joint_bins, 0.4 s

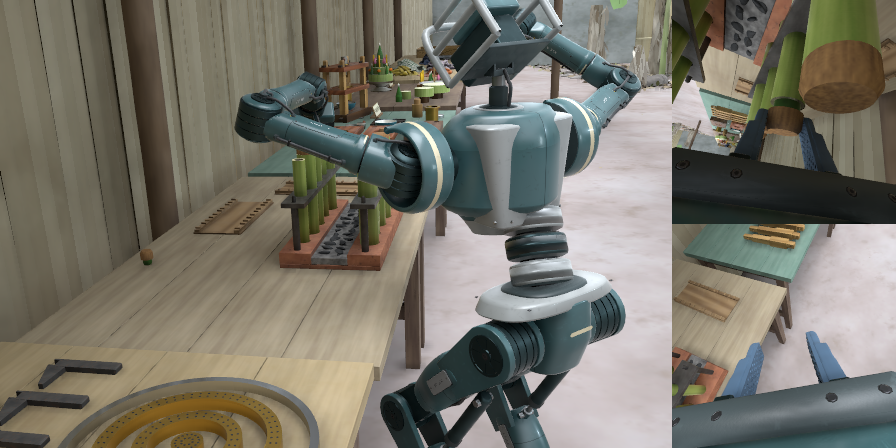R joints 135 73 -96 104 -101 90 -143, 483 -427 1138, 70 -20 -68, -21 -98 6, 50. L joints 118 46 -103 102 -92 54 -147, 571 133 1019, 62 -34 -71, 49 87 0, 38. Torso joints 261. Base. Camera -1023 1050 1350, 81 -50 -30, -53 -84 -5

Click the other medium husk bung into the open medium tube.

127 127 127 127 128 127 128 117 116 126 124 127 123 123 130 65 128 128 128 128
